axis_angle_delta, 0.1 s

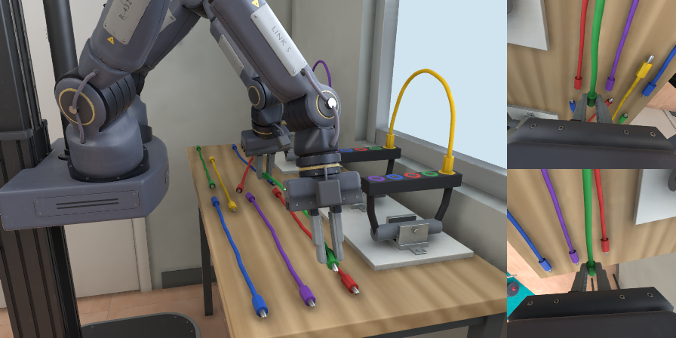R 413 -483 71, 4 -33 -94, 99 -9 7, 15. L 415 -61 71, 4 33 -94, -99 -8 -7, 15. Base. Camera 185 -989 376, 20 93 -30, 98 -22 -1

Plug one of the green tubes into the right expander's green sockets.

right position: 1.1 0.2 2.7; rotation: 0.88 -0.35 -0.33 9.7; gripper: 0.0
left position: 1.0 -0.2 2.8; rotation: -0.86 -0.37 0.36 9.8; gripper: 0.0
base: 0.0 0.0 0.0
